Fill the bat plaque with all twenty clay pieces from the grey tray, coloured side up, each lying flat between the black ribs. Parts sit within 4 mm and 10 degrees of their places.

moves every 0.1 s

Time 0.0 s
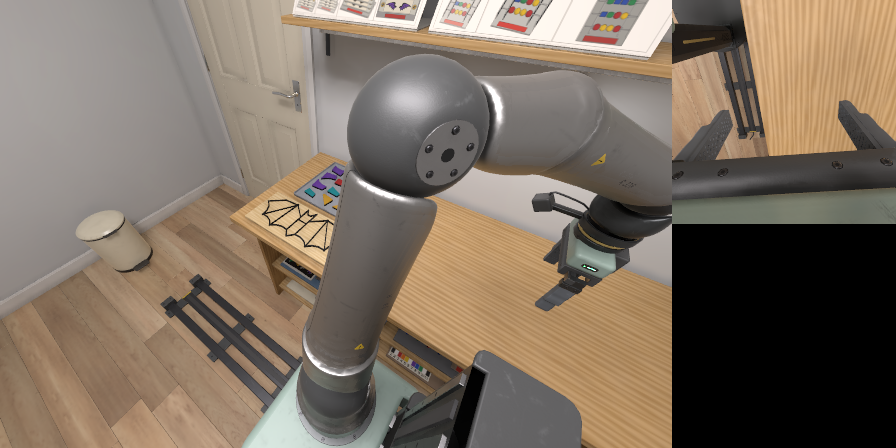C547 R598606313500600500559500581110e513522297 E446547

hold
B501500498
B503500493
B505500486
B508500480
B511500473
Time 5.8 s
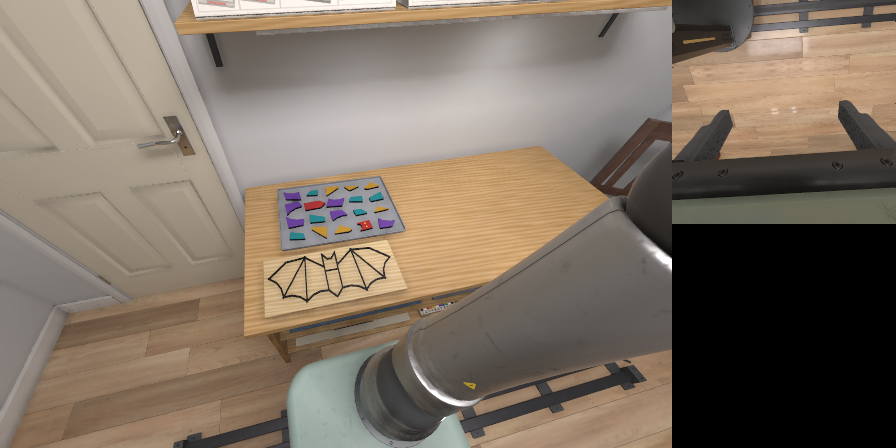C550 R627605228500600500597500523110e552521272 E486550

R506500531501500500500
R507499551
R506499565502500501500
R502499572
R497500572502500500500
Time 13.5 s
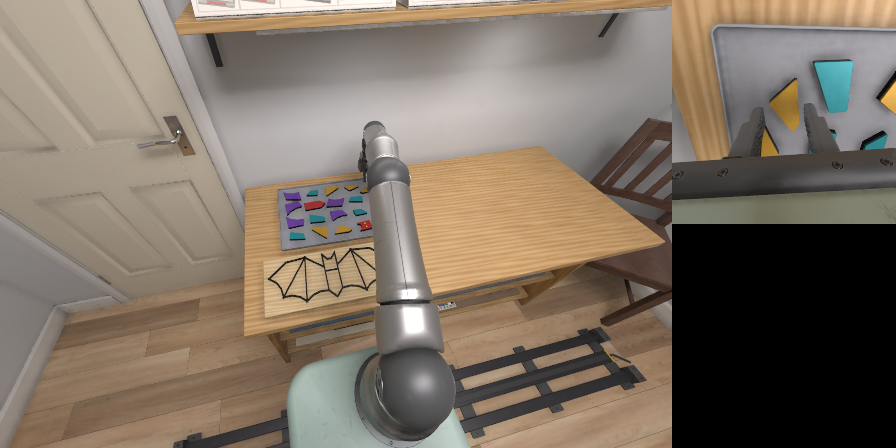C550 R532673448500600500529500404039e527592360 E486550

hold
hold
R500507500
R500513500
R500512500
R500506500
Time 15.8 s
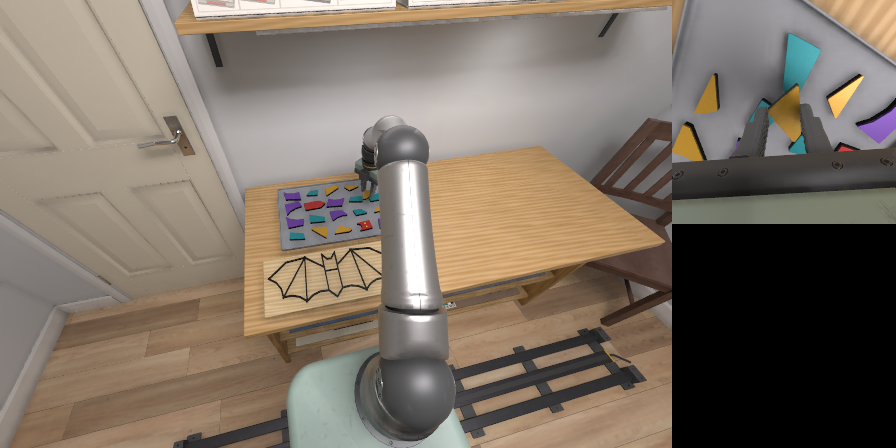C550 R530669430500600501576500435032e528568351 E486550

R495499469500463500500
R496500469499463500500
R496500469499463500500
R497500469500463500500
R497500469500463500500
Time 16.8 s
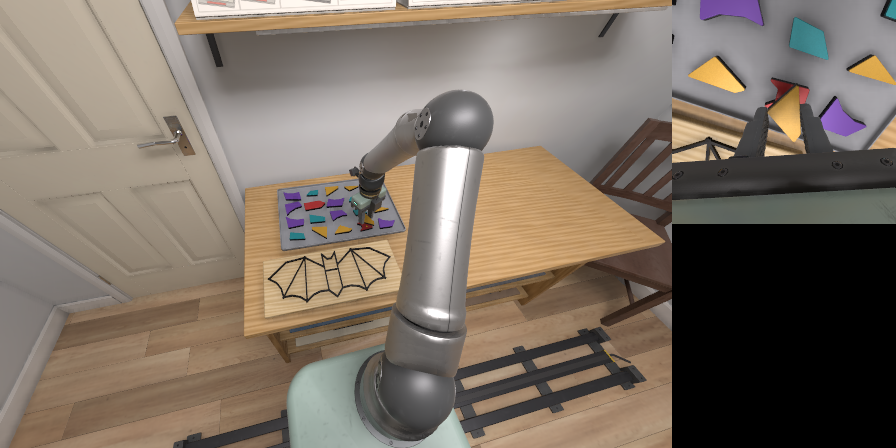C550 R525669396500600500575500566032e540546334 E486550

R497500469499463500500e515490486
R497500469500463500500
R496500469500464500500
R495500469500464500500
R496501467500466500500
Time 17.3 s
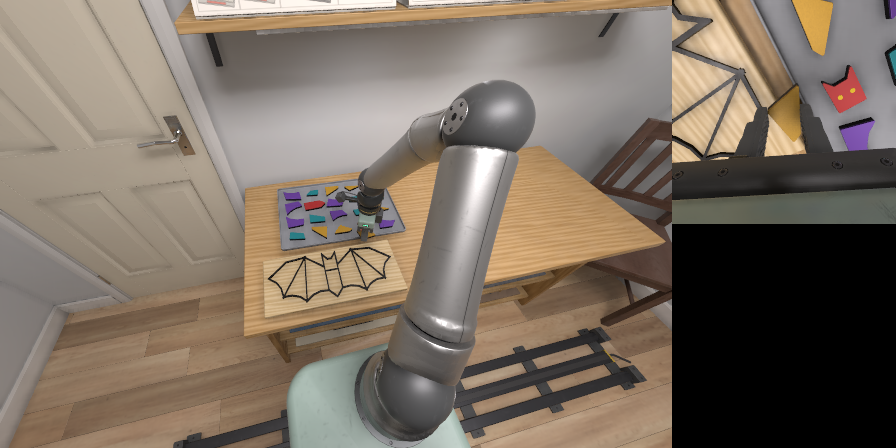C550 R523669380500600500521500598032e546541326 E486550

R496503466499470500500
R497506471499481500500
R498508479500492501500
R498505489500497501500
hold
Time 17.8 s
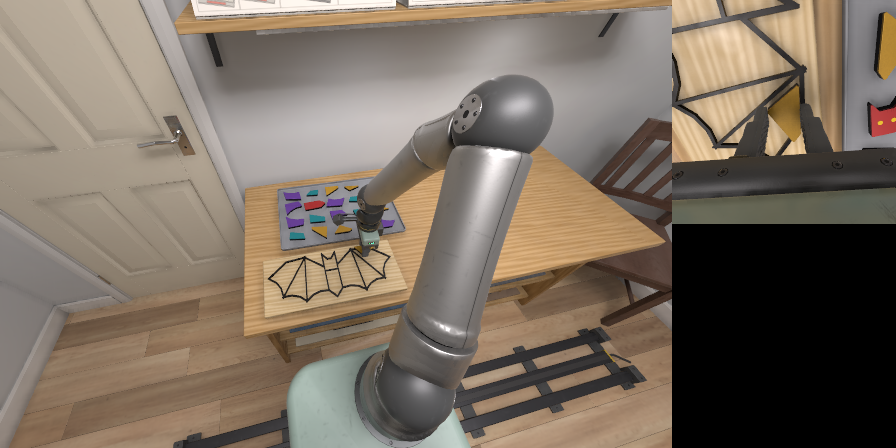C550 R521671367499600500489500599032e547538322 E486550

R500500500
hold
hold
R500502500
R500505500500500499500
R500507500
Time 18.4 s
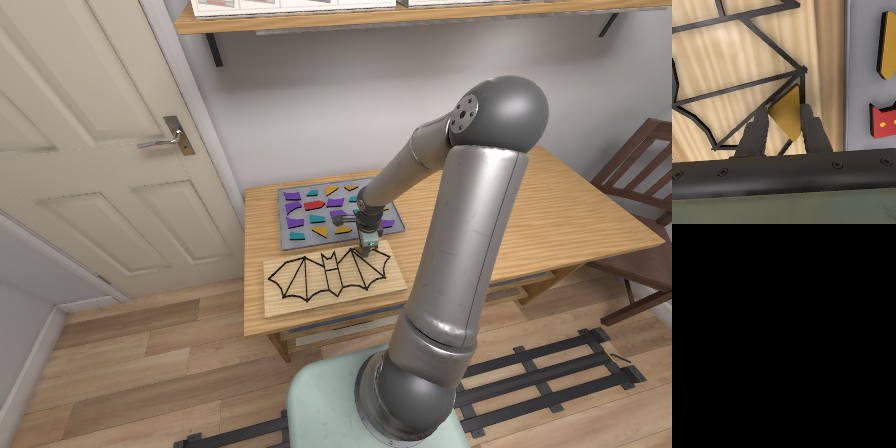C550 R521673367500600500489500599032e546538323 E486550

R500508500
R499507501
R497505502
hold
hold
hold
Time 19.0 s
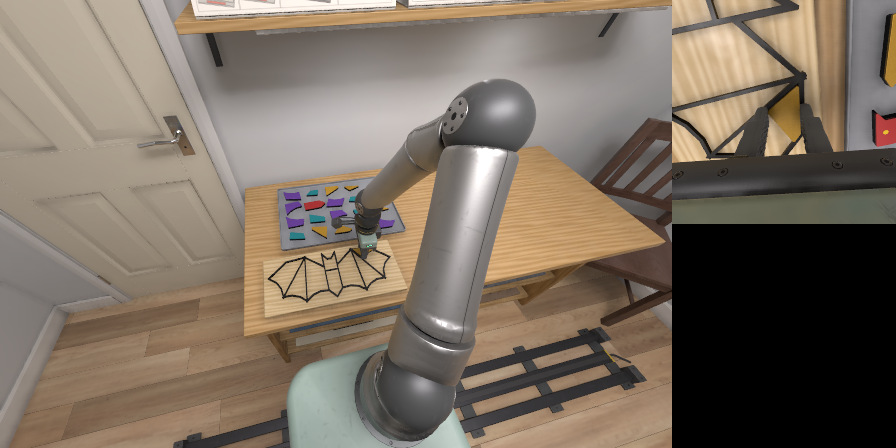C550 R521675367500600500489500599032e545540325 E486550

R500500500500500500510
R500500500500500500505
hold
hold
R500496500
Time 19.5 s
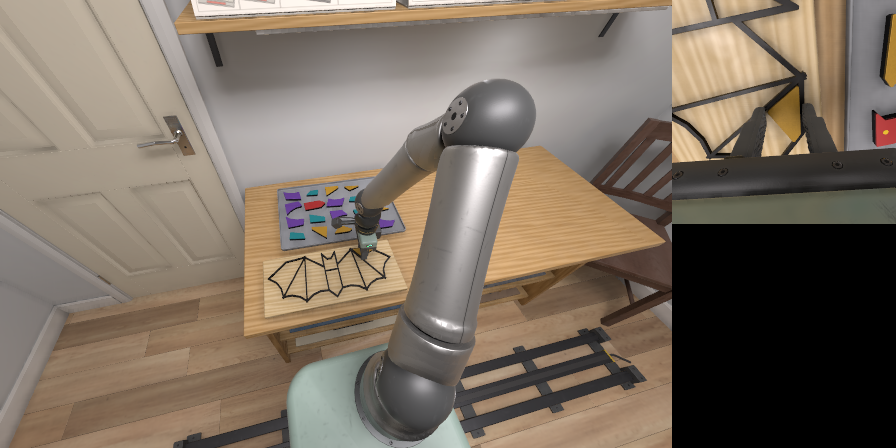C550 R521675367500600500489500599037e545540325 E486550

R500489500
R497488506500500500503
R490494517
R483500529500498500500
R478500537500496500500
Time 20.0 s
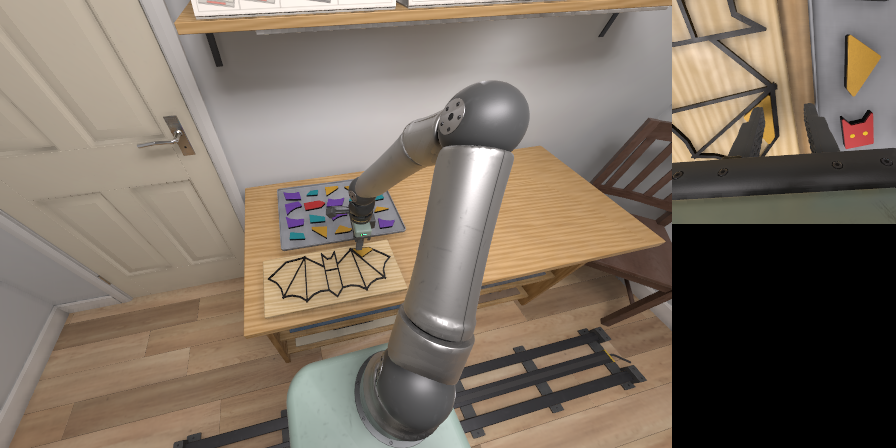C550 R516672376500600500487500599040e544541327 E486550

R476500540500496500500
R476501539500497500500
R480502533500497500500
R486504524
R492504514
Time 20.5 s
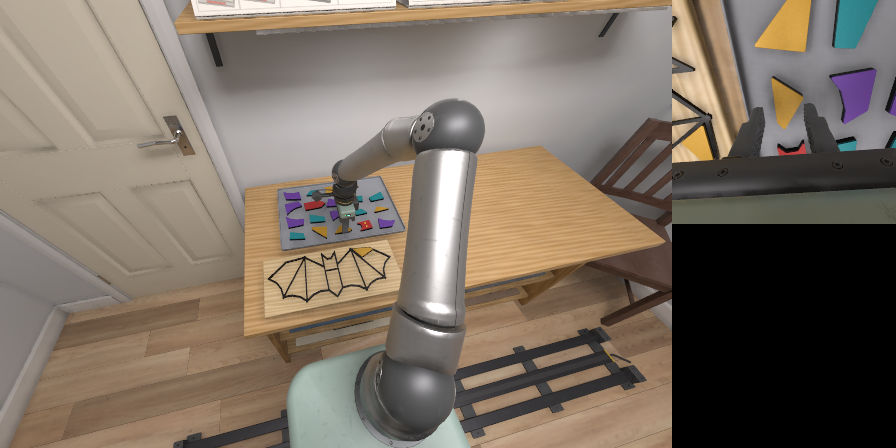C550 R505673394500600499482501598040e540551338 E486550

R497502506501500500500
hold
R500500500
hold
hold
R500507499
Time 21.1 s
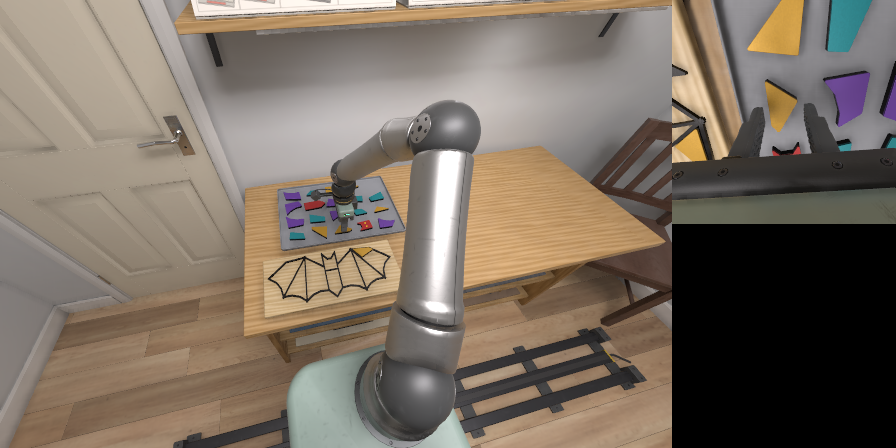C550 R505673395500600500482500598040e540552339 E486550

R499513499
R499512500
R500507500
R500503500
hold
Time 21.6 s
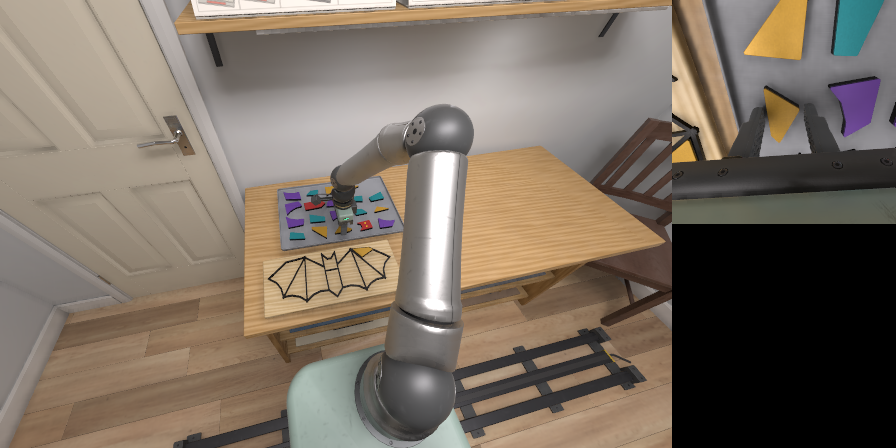C550 R505678394500600500482500598040e539555341 E486550

hold
R500500500500499500460
hold
R500500500500500500500
hold
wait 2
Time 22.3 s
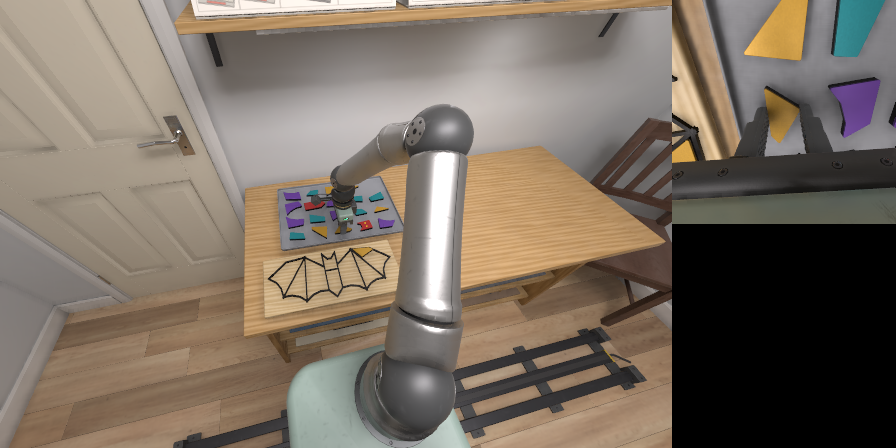C550 R504678395500600500482500598031e539555341 E486550

R500491500
R499483499500502500500
R493480492500511500500
R486483485500522500500
R483489483500531500500e483485488
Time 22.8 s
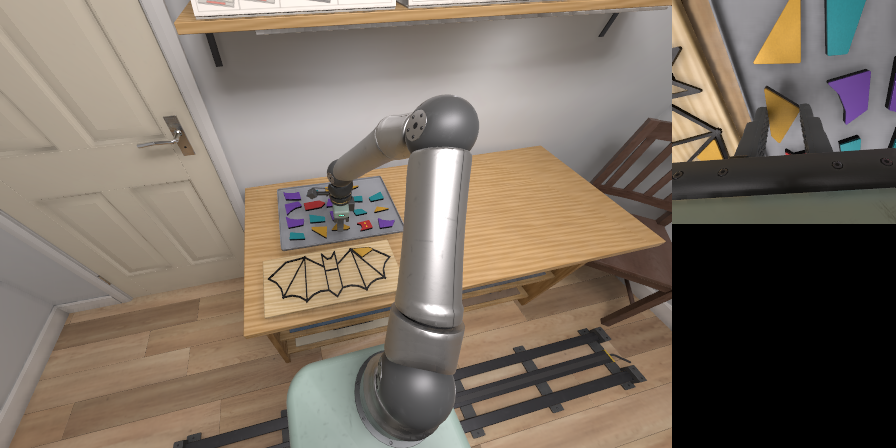C550 R501670391500600500499500600031e536548336 E486550

R484495484500537500500
R484498485499539500500
R484498484499539500500
R485500484500539500500
R485500484500540500500
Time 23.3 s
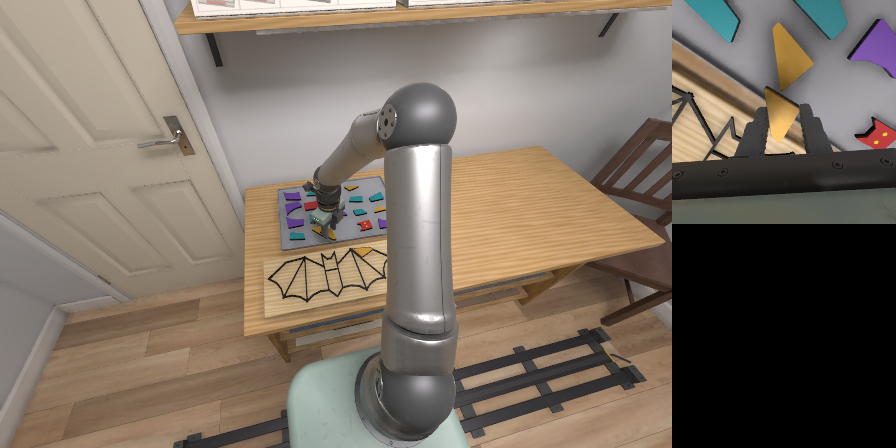C550 R493669383500600500560500580031e524543331 E486550

R484500484500540500500
R484500485500539500500
R484500484500539500500
R485500484500539500500
R485499484500540500500
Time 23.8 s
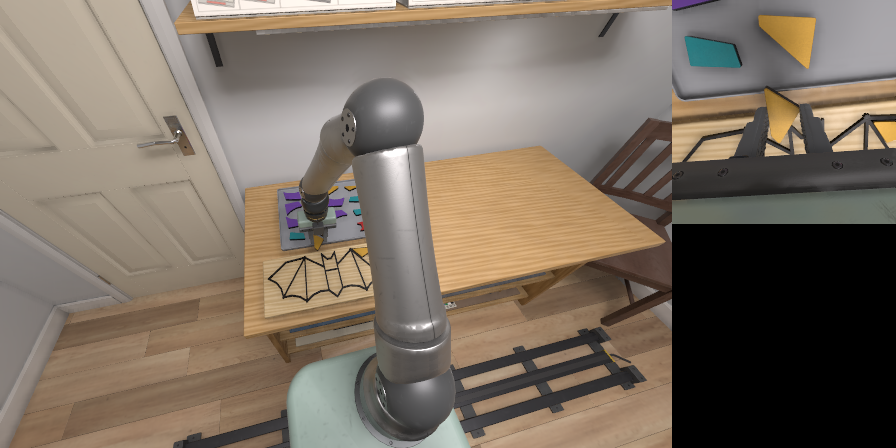C550 R485669375500600500599500516031e511539324 E486550

R485500485500540500500
R485500485500539500500
R484500484500539500500
R484500484500539500500
R484501484500540500500
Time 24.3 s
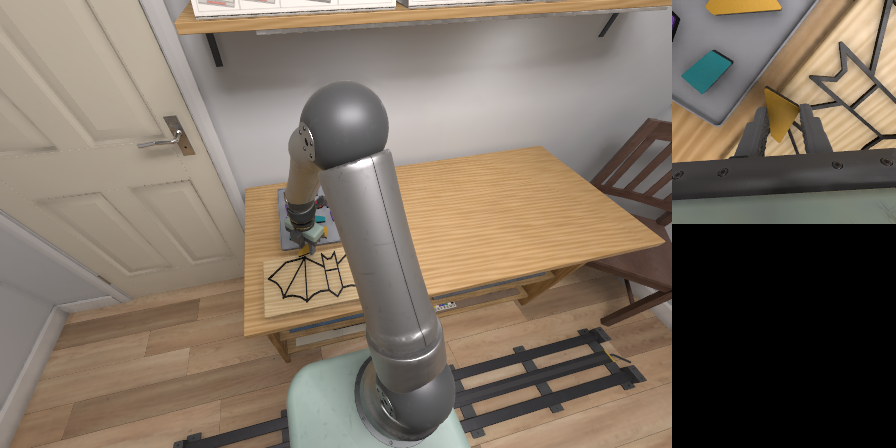C550 R475669365500600500578500437031e499537317 E486550

R484501484500540500500
R483502483500537500500
R484505483500527500500
R486508485500516500500
R492506492500507500500
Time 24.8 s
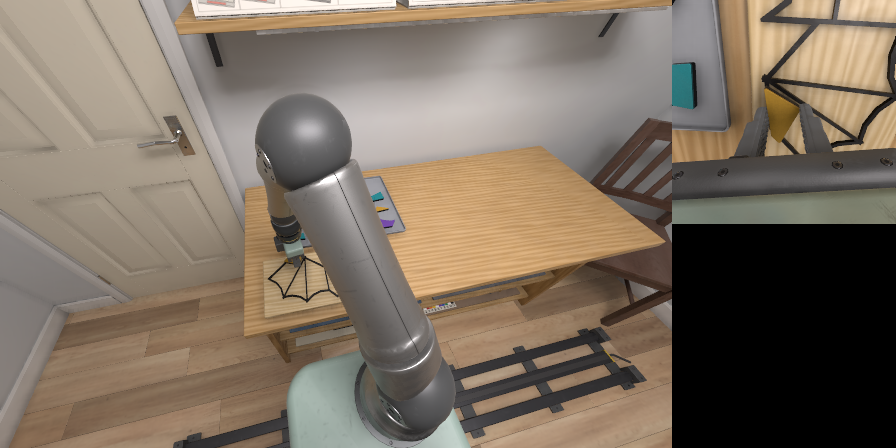C550 R466671356500600500531500405031e489538310 E486550

R497502498500502500500
R500500500
hold
hold
R500502500
R500505500
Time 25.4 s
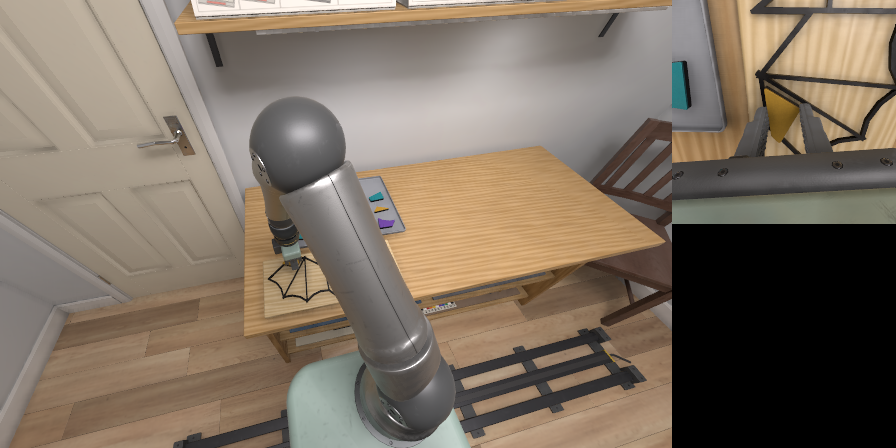C550 R465672356500600500529500404031e488538310 E486550

R500507500
R500507500
R500506501
R501505502
hold
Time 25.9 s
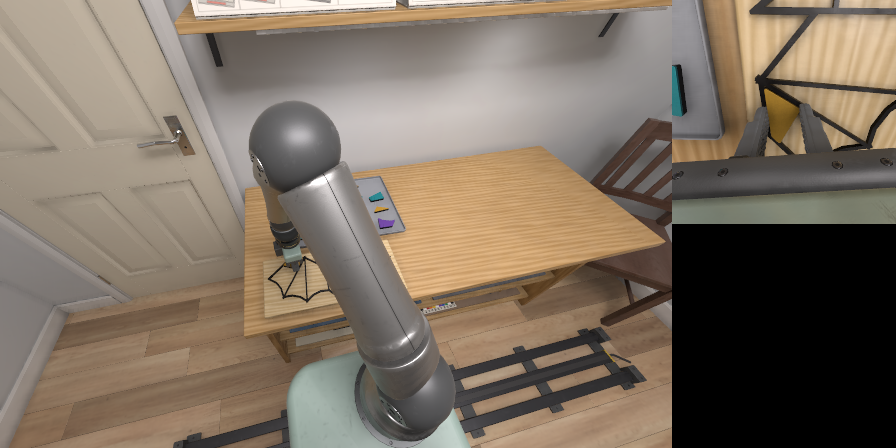C550 R466675356500600500529500404031e487540312 E486550

hold
hold
R500500500500500501510
R500500500500500501505
hold
hold
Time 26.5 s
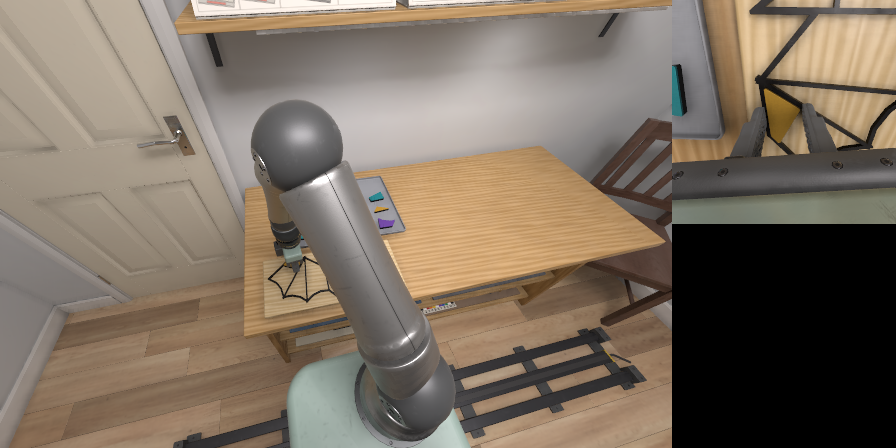C550 R466675356499600500529500404037e488540313 E486550

R500496500e504498500
R500489500e506494496
R504486506500500500493e507493496
R508488516e508497502
R514491529500501500500e510502510
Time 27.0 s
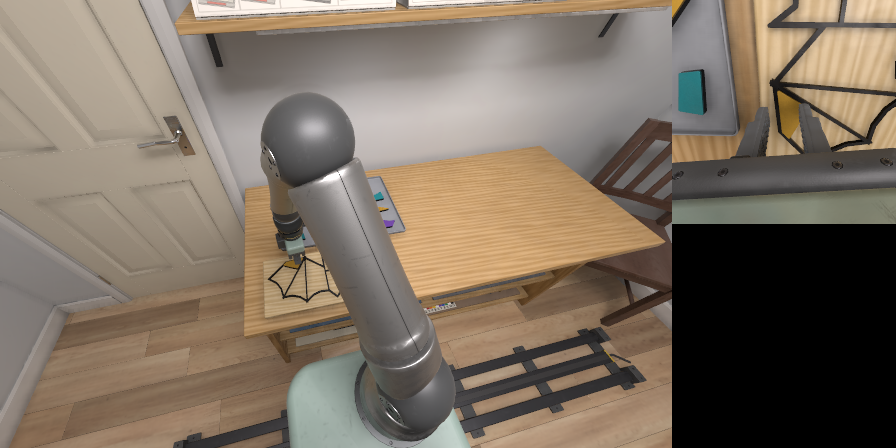C550 R468670361499600500529500404030e491538312 E486550

R520495538500502500500e511506518
R523498544500503500500
R524500547500503501500
R525500549500503501500
R526500549500504501500
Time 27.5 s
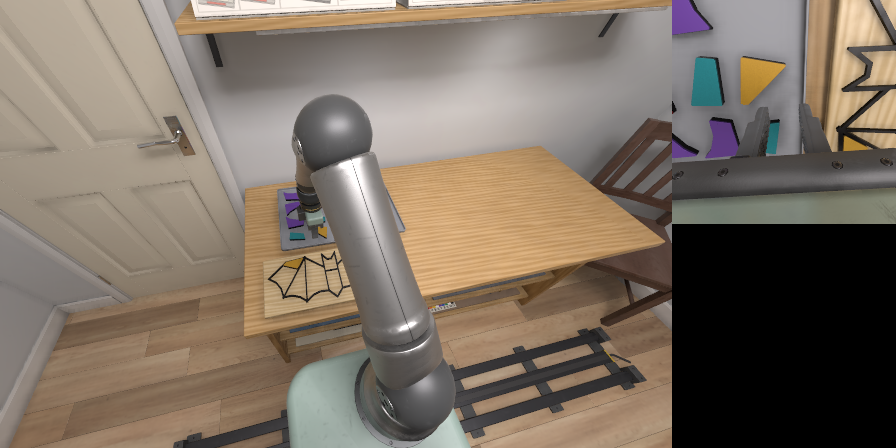C550 R482669386498600500523500403030e497544324 E486550

R525500549501504501500
R525501549501503501500
R525501549501503501500
R525500549501503501500
R525500549501503501500
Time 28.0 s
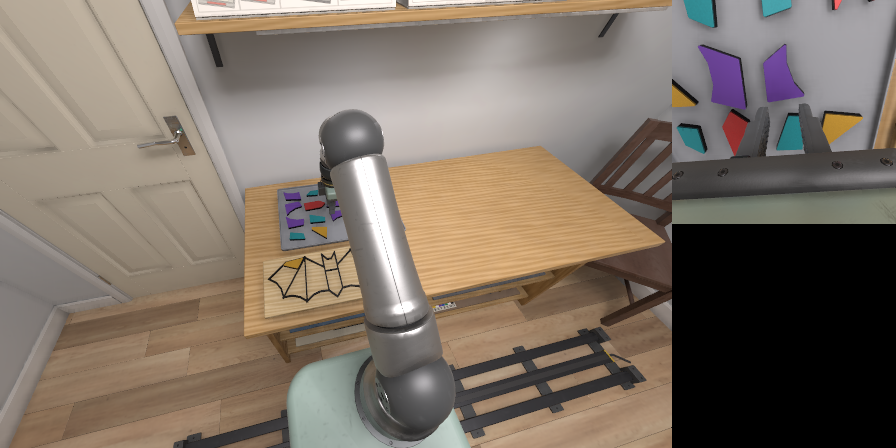C550 R494669411497600501518501402030e505555339 E486550

R525500549501504501500
R525500549501504500500
R525500549501503500500
R524502547501503501500
R523504543
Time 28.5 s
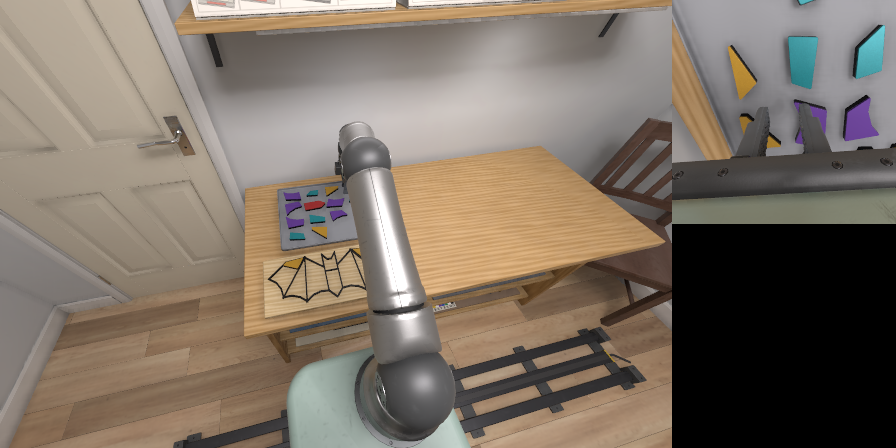C550 R508669437496600502511502401030e513575353 E486550

R518506535501501500500
R512511524500501500500
R506510513
R502505505
hold
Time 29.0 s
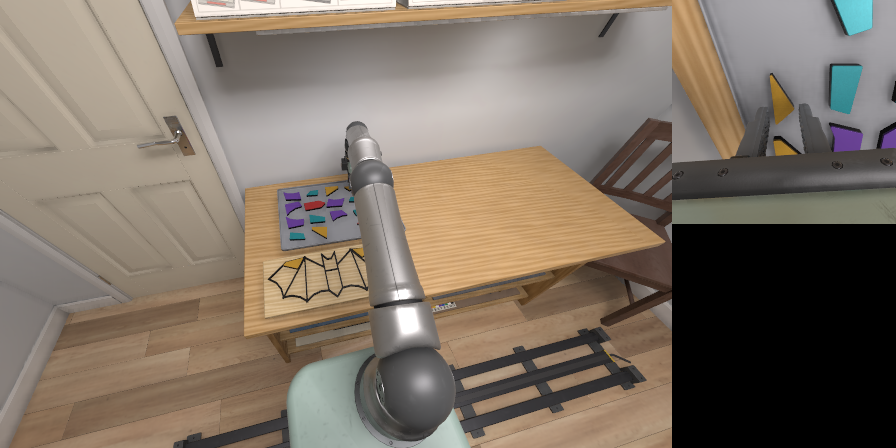C550 R514673449496600501510502401030e518593360 E486550

R500500500501500500500
hold
hold
hold
R499507501500501500500
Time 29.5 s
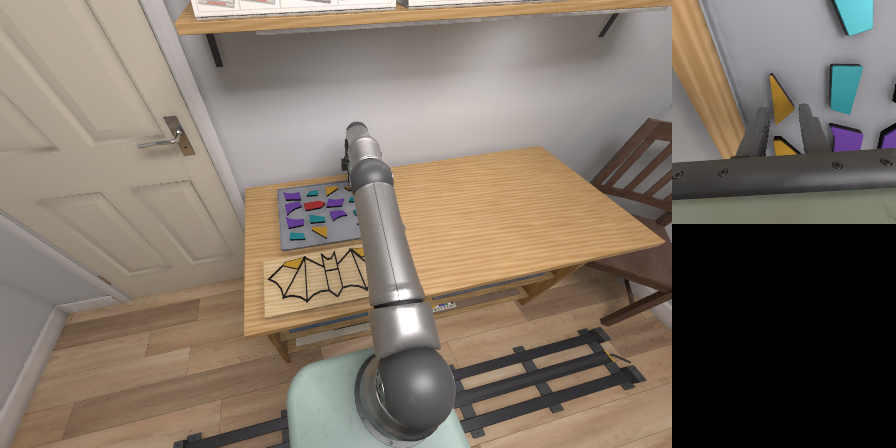C550 R514674449496600502510503401030e518592359 E486550

R498513501
R498512500500501500500
R499507499
R500503500
hold
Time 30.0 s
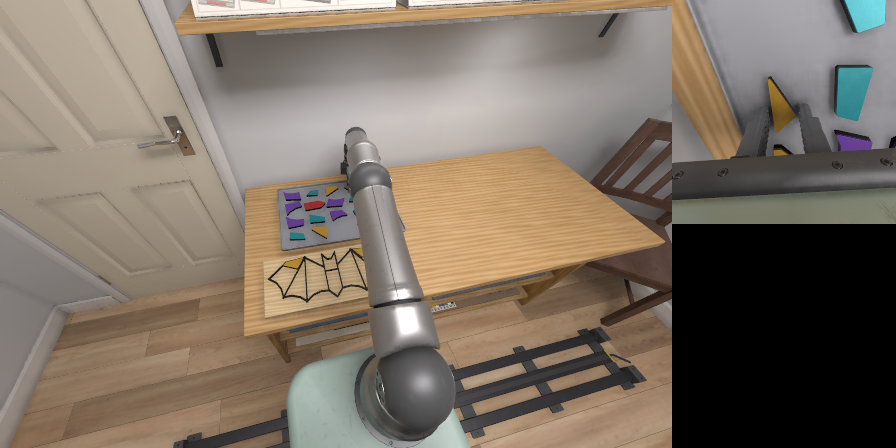C550 R514678449496600502509503400030e518595360 E486550

hold
R500500500500500500470
hold
hold
hold
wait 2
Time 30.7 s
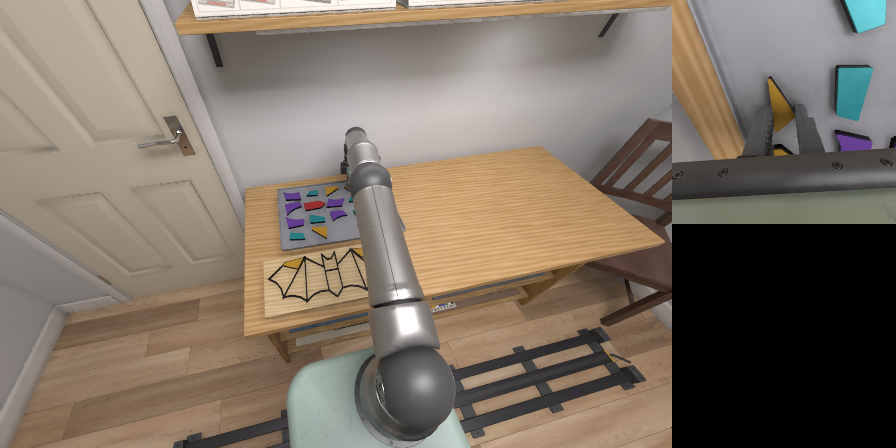C550 R514678449496600502509503400022e518595360 E486550

R500492500
R500483498500499500500
R501479487500496500500
R502482473500492500500
R502487458500481500500
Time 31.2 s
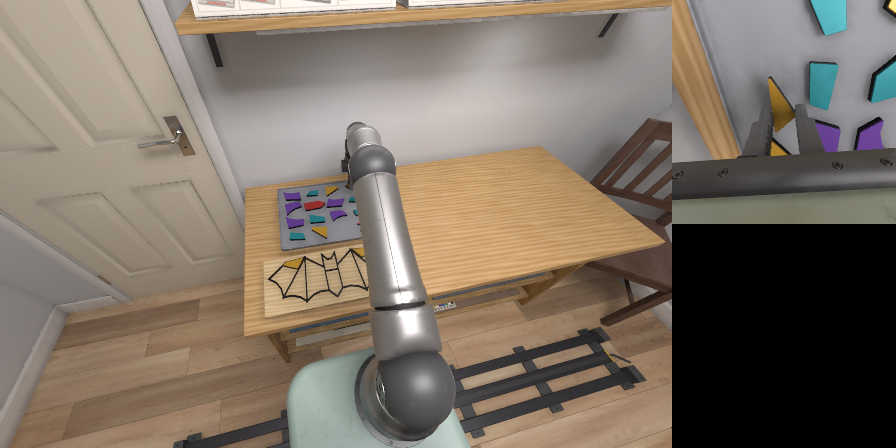C550 R514670443495600502515503401022e517581356 E486550

R503494447499470500500
R503498441499464500500
R504499439499462500500
R504500438499460500500e517460473
R504500438499460500500e518465473
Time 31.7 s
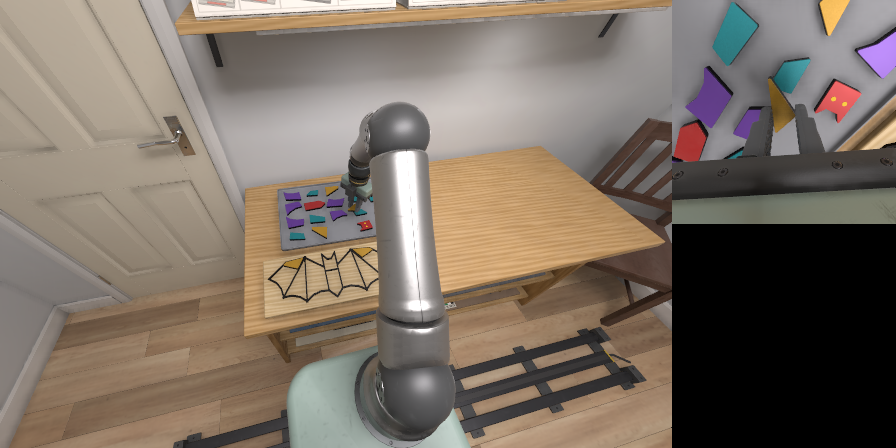C550 R516669408495600499578503438022e522554341 E486550

R504500439499460500500e516469473
R504500439499460500500e515473473
R504501439499461500500e514475473
R504501439499461500500
R504501443499466499500
